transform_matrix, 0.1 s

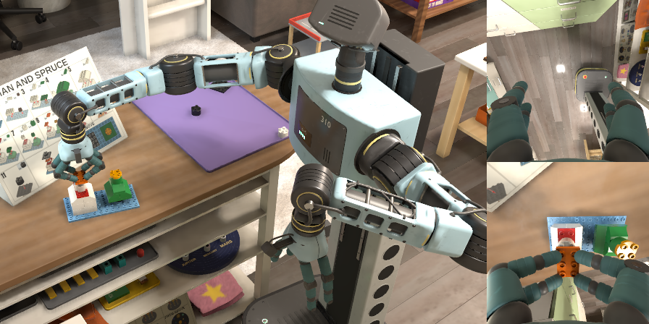R 607 -342 112, 0 0 -100, -99 15 0, 14, tips 18 -15 109, 19 16 109, -19 15 109, -19 -15 109. L 369 324 287, 0 0 -100, 0 -100 0, 112, tips 19 66 131, 19 -66 131, -19 -66 131, -19 66 131. Base. Camera 891 978 1231, -39 -67 -63, -88 48 3
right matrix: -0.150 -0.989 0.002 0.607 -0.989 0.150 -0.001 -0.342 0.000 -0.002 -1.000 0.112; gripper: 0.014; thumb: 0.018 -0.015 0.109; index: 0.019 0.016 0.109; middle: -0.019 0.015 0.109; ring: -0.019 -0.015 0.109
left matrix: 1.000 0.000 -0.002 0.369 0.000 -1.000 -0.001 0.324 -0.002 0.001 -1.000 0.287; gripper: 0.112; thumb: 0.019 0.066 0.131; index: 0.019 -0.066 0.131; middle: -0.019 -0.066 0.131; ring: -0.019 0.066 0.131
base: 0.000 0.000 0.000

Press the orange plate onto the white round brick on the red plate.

right matrix: -0.141 -0.990 -0.008 0.607 -0.990 0.141 0.000 -0.342 0.001 0.008 -1.000 0.103; gripper: 0.000; thumb: 0.018 -0.010 0.106; index: 0.019 0.008 0.104; middle: -0.019 0.006 0.103; ring: -0.019 -0.007 0.104
